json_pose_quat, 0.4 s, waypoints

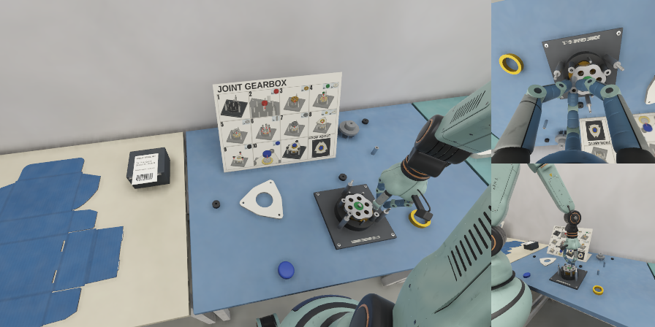R 270 -222 126, 0 0 -100, 63 78 0, 9, tips 0 -11 146, 11 7 146, -12 7 146. Base. Camera 43 197 700, 59 -11 -80, -18 -98 0
{"arm": {"position": [0.270, -0.222, 0.126], "rotation": [0.002, 0.333, 0.943, -0.001], "gripper": 0.009, "thumb": [0.000, -0.011, 0.146], "index": [0.011, 0.007, 0.146], "middle": [-0.012, 0.007, 0.146]}, "base": [0.000, 0.000, 0.000]}

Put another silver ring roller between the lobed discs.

{"arm": {"position": [0.248, -0.187, 0.113], "rotation": [-0.002, 0.333, 0.943, 0.002], "gripper": 0.000, "thumb": [0.000, -0.002, 0.142], "index": [0.001, 0.000, 0.140], "middle": [-0.002, 0.001, 0.141]}}
